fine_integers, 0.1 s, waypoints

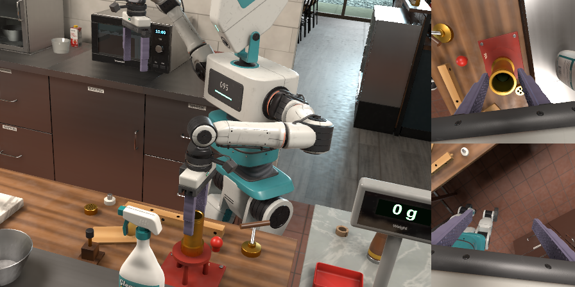R 365 -246 404, 0 0 -100, 0 -100 0, 128. L 500 411 174, 0 0 -100, 82 58 0, 62. Camera 1078 1268 885, -53 -73 -42, -83 55 9
36517,-24650,40432,-31411,23,-11,12800,50034,41102,17447,-14425,-27886,-40,6166

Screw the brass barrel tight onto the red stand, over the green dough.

36576,-24597,40414,-31413,261,-14,12800,49987,41060,17465,-1114,-31384,-9,6166
